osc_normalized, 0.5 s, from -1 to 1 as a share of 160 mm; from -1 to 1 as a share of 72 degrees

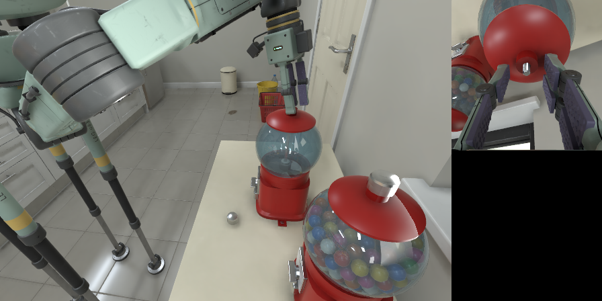R 747 214 325, 25 -5 -97, 20 98 0, 41. Base. Camera 786 -268 520, -34 75 -57, 93 37 -6

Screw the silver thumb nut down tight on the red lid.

[-0.253, -0.056, 0.206, 0.006, 0.004, 0.043, 0.07, 0.000, 0.000, 0.000]
